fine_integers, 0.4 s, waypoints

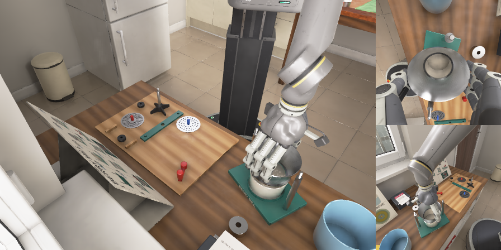R 669 104 893, 0 0 -100, 76 -65 0, 131, tips 0 -80 176, 30 68 178, 0 74 177, -30 68 178. Base. Camera 1193 -23 1461, -72 -16 -68, -22 98 -1
66920,10417,89293,-28522,-13140,52,13096,0,-8004,17573,3034,6794,17794,0,7423,17734,-3034,6816,17829,0,0,0

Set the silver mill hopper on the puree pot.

66868,10368,87941,-28531,-13147,-18,11599,0,-6292,17858,3034,6019,17840,0,6024,17934,-3034,6049,17853,-14,0,-6
